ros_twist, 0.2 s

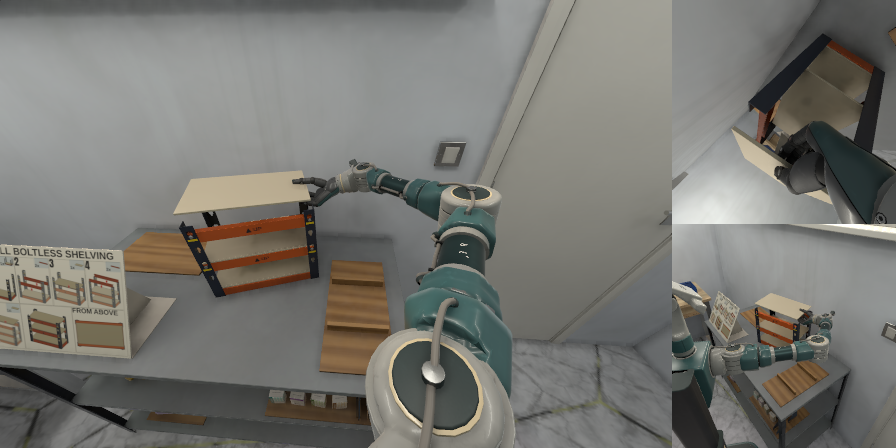R 547 -561 341, 78 53 33, 33 10 -94, 1, tips 14 40 124, 21 56 124, 3 56 124, -13 54 120, -27 57 109. Base. Head -58 36. Camera 98 -82 663, 42 -68 -60, -85 -53 0

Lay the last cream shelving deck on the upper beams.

twist: {linear: {x: 0.008, y: 0.013, z: -0.038}, angular: {x: 0.28, y: 0.11, z: 0.02}}
gripper: {position: 0.000}
thumb: {thumb_x: 0.000, thumb_y: 0.000, thumb_z: 0.000}
index: {index_x: 0.000, index_y: 0.000, index_z: 0.000}
middle: {middle_x: 0.000, middle_y: 0.000, middle_z: 0.000}
ring: {ring_x: 0.000, ring_y: 0.000, ring_z: 0.000}
little: {little_x: 0.000, little_y: 0.000, little_z: 0.000}
cmd_vel: {linear: {x: 0.000, y: 0.000}, angular: {z: 0.00}}
head: {pan: 0.00, tilt: 0.00}
